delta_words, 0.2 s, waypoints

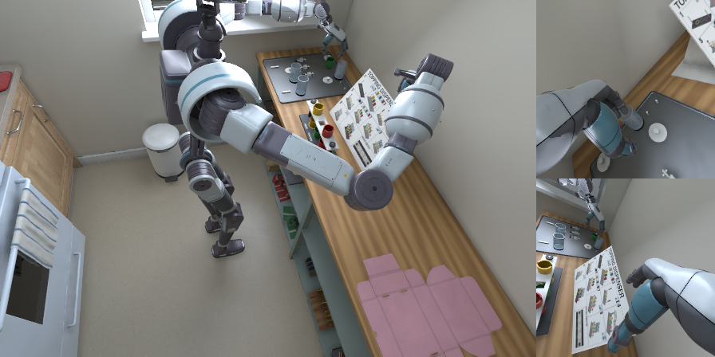R 576 782 927, 1 100 0, 34 0 94, 119, tips 21 -14 152, 30 130 154, 6 130 155. L 433 1000 1549, 0 100 0, -99 0 13, 61, tips 22 -17 153, 30 -98 155, 6 -99 154. Base. Camera 2012, 6 83 56, 100 -7 0

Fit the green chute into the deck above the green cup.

R right 0 tipaway 0t500500500i500500500 L right 14 down 16 away 48 ccw 4 open 1t500500500i500500500m500500500 B500500500
